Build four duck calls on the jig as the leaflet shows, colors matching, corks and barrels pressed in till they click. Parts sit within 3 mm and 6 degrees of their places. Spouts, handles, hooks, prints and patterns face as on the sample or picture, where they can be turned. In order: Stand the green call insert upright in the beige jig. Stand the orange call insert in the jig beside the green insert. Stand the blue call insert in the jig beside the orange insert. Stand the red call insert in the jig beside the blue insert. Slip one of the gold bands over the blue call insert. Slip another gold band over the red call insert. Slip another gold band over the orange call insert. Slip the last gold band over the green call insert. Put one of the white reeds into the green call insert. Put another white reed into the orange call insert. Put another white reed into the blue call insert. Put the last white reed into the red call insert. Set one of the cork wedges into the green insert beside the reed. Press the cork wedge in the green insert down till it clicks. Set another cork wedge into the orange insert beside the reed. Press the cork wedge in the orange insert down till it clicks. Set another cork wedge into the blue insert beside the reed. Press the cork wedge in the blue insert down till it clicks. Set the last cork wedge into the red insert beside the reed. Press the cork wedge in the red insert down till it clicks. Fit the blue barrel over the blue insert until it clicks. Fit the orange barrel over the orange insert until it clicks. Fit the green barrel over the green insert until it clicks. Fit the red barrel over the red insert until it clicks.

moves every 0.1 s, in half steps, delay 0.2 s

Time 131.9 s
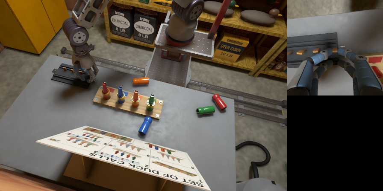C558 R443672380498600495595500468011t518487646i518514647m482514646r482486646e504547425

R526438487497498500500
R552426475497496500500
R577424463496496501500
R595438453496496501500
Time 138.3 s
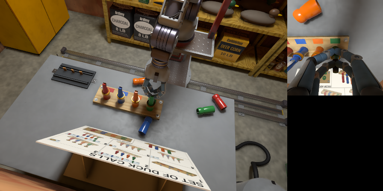C558 R520656350495597478597500476000t518493646i518505647m482507643r482494643e548528426

R501514501
R503502506t500503498
R502490509i500496498
R499472511
R488456511t500503499
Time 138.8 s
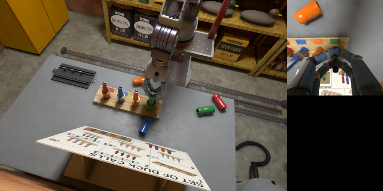C558 R520655350495598481597500476000t518493646i518505647m482506645r482494645e548528427

R458458519503498500500
R423472528504498499500
R396496537504500499500t500501499i500499499m500498499r500502499
R383516540506500500500t500497500i500503500m500502500r500498500
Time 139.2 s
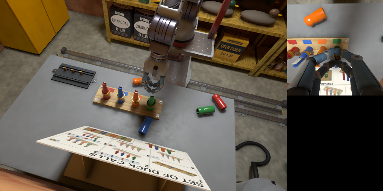C558 R517648353496598483597500477000t518493646i518505647m482506646r482493646e549526432

R379526541506498500500t500493500i500509500m500507500r500493500
R380530543506498500500t500495500i500506500m500505500r500496500
R380530543506498500500t500495501i500507501m500506501r500494501
R380532543506498500500m500504501
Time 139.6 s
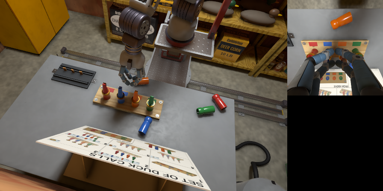C558 R493649362497599487597500478003t518490646i518508646m482508646r482491646e539528431

R380532543t500498500i500503500r500496500
R381532541506498500500t500498500i500502500m500503500r500497500
R381530541i500502500
R381532541506498500500t500498500i500502500m500502500r500498500
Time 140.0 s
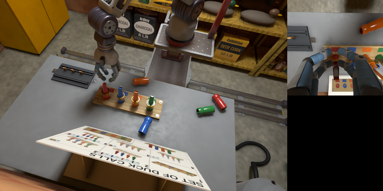C558 R468656371498599490598500479014t518485647i518515647m482514647r482486647e523534428

R386532540i500502500m500502500r500498500
R397536535504500502500
R425530527504500502500
R455524516
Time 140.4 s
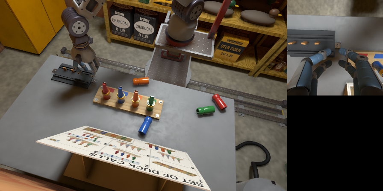C558 R443663380499600493598499480018t518483647i518517647m482517647r482483646e507544428

R481512506
R494506503
hold
R500500500500500500500
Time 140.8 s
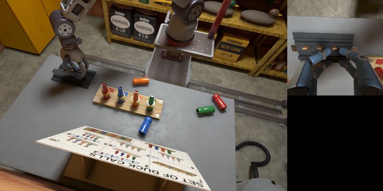C558 R432668384499600495598500480019t518482647i518518647m482517647r482482647e499550427

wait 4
R500506500
R500514500
R500520500
R500518500
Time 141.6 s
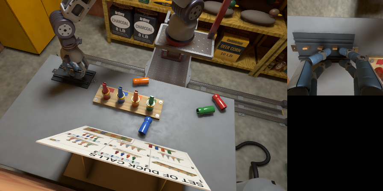C558 R431668384499600495598500480019t518482647i518518647m482517647r482482647e499550427

R500512500
hold
hold
Rt500502500i500497500m500498500r500502500
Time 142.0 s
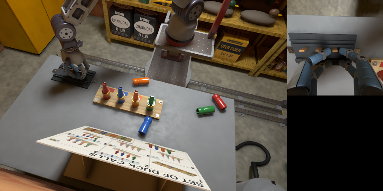C558 R431672384499600495598500480019t518482647i518518647m482517647r482482647e498552427

Rt500501500i500498500m500499500r500501500
Rt500501500i500497499m500498500r500502500
Rt500501500i500498500
Ri500498500
Ri500498500m500499500r500501500
Rt500501500i500499500m500499500r500501500
Ri500498499m500498499
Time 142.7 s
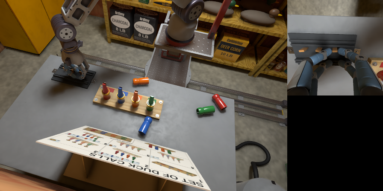C558 R432672384499600495598500480014t518484647i518514647m482515647r482484646e498552427

Rr500501500
Rm500499500
Rt500501500r500501500
hold
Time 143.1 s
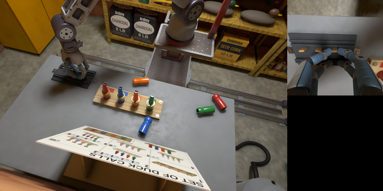C558 R432672384499600495598500480012t518485647i518513646m482514646r482485646e498552427

Rm500499500
R500498500i500498500r500501500
R500484500
R503464497t500502500
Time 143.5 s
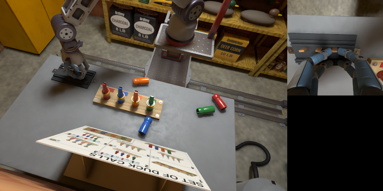C558 R432672384499600495598500480012t518485647i518513646m482513646r482486646e498552427

R520436490m500499500
R541416480497502500500
R566416465496502501500t500501499
R588434454496502501500
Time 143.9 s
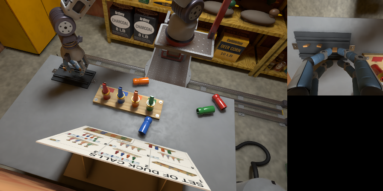C558 R434662383499600495598500480011t518486647i518513647m482513646r482487646e501548428

R605454446493504501500
R611466444493504501500
R612472443493502501500
R610472442493502501500
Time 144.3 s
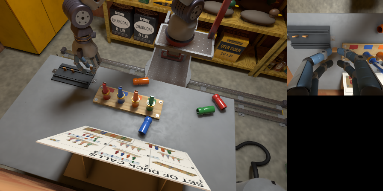C558 R453649373497599490598501478011t518485647i518513647m482512646r482487646e516537429

R610472442492504500500
R610474442492504500500
R612478443492502500500
R610488442493502501500
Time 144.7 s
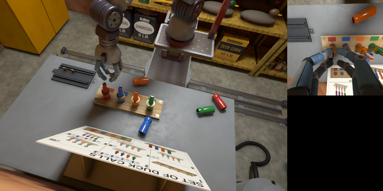C558 R477643360495599485597501475011t518485647i518513647m482512646r482487646e531531430

R593516451494502500500
R572542463496502498500
R541550480i500497499
R517542492497500500500
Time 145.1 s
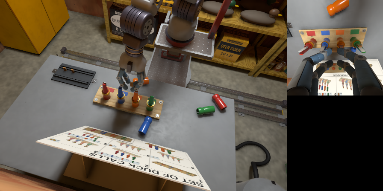C558 R498644349494598481596501474011t518485647i518513647m482512646r482487646e541528429

R503524497
Ri500498499
hold
hold
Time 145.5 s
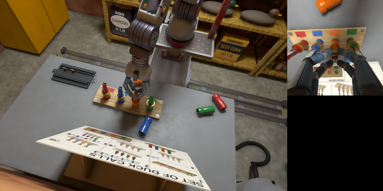C558 R502651347494598480596500473011t518485647i518512647m482512646r482487646e541530425

hold
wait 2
R499502493501500501500
R499504487501500504500
R499508487503500506500
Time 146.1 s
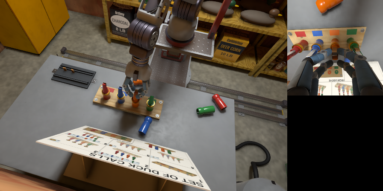C558 R502651347494598480596500474011t518485647i518512646m482512646r482487646e541530425

R499508490501500504500
R499512493
R499510499
R500508500t500501500i500499500
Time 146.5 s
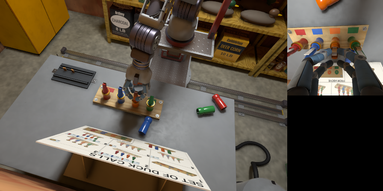C558 R501652345491598481596503474011t518485647i518512646m482512646r482487646e541531423

Rt500499500i500501500
Rm500501500r500499500
Rt500499500i500501500m500502500r500498500
Rt500498500i500502500
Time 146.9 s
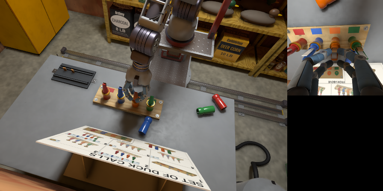C558 R501654344491598481596504474012t518485647i518513647m482512646r482487646e541531422

Ri500502500m500503500r500498500
Rt500499500i500503500r500498500
Rm500502500
Rt500501500
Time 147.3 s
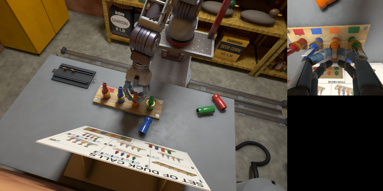C558 R501654344491598481596504474016t518483647i518515647m482515646r482485646e541531422

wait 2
R500486500t500501500i500499500r500501500
R500474500501498499500t500502500i500498500m500499500
R499466501502498496500
R500470503503500495500t500509497i500488496m500488496r500512496
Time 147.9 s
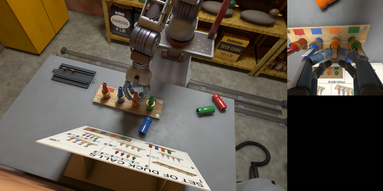C558 R501653344491598481596503474017t518484647i518516647m482516646r482484646e541531422

R502474514503500495500t500501500i500499500m500499500r500501500
R506482527t500503501i500498501m500498501r500502501
R510492544501500499500t500502501i500499502m500500502r500501502
R513504550501500499500t500504500i500496501m500497501
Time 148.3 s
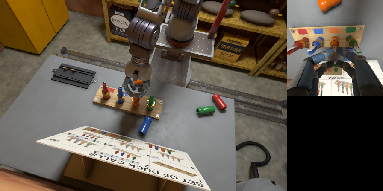C558 R501646346494598483597501474004t518490645i518509645m482510644r482490645e542529425

R507522534t500505500i500495500m500496500r500505500
R501534513t500505500i500494500m500495500r500505500
R499542499m500495500r500505500
R500538497t500509496i500486493m500487494r500513494
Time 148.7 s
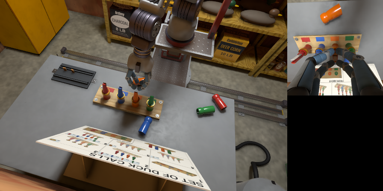C558 R503647354495598483597500475000t518492646i518508647m482509647r482491647e544527431

R500532497t500505498i500492496m500494497r500506497
R500526500
R500530500r500505498
R500536500i500493497m500495499r500505499
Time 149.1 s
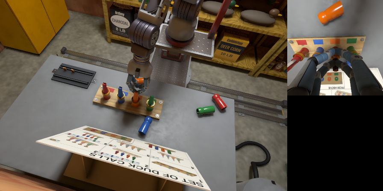C558 R503654354495598483597500475000t518495647i518506647m482506646r482495646e541529427

R500542500t500504498
R503548500
R503548500
Ri500494497
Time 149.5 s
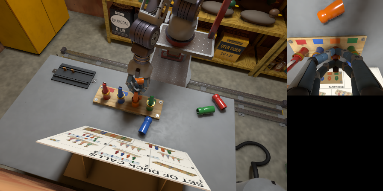C558 R503655354494598480597500475000t518494647i518506647m482507644r482494644e541529427

R500548500t500503498m500495501r500505501
hold
R501544499
R501532499
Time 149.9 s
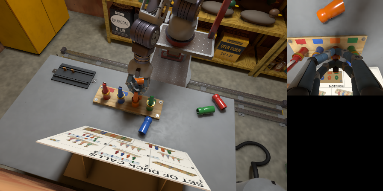C558 R503655354494597479597500475000t518494647i518506647m482507643r482494643e541529427

R503518500i500495498
R503504506
R502490509
R501474510t500503498
R494458511
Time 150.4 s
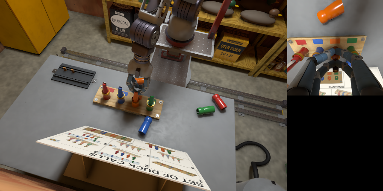C558 R503655354495598481597500475000t518494646i518506647m482507645r482495645e542529427

R466450517503502500500
R433454525504504499500t500503499i500496498r500504498
R405476534506506497500t500500499i500498498m500498498r500502498
R389500540504506499500t500497500i500502500m500501500r500498500
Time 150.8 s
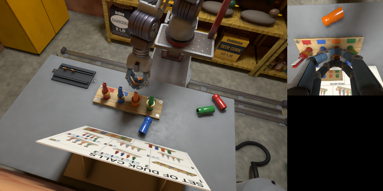C558 R501647357495598483597500474000t518494646i518506647m482507646r482494646e543527432

R381518541504508499500t500492500i500508500m500506500r500493500
R381526541504508499500t500495501i500506501m500504501r500495501
R383534540504508499500t500495500i500507500m500506500r500494500
R384538542504508499500t500497500i500504500m500504500
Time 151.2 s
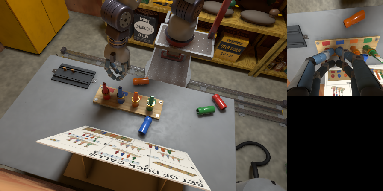C558 R479646365496599487595499470003t518490646i518508646m482509646r482492646e533529432

R386540540506508500500i500503500m500504500r500496500
R387542542506506500500t500498500i500503500m500503500r500497500
R387542542506506500500
R386542540506508500500t500498500i500502500m500503500r500497500
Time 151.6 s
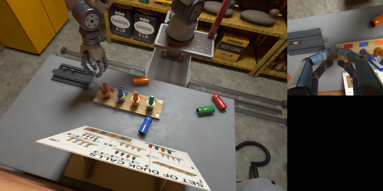C558 R454653374497599490593499464014t518485646i518515647m482514646r482486646e517537429

R392542538506508500500m500502500r500498500
R403542536503506500500
R429534526503504500500
R457524515
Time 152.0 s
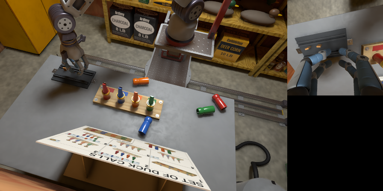C558 R430662383498600494591500460019t518483646i518517647m482517646r482483646e501548428

R483512505
R494504503
hold
hold
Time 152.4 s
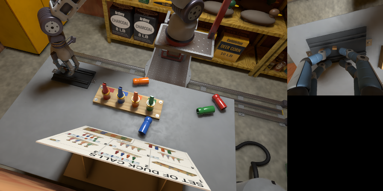C558 R420668387498600495591500458019t518482646i518517647m482517646r482483646e493555428

R501500499
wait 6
R500508500
R500516500
R500520500
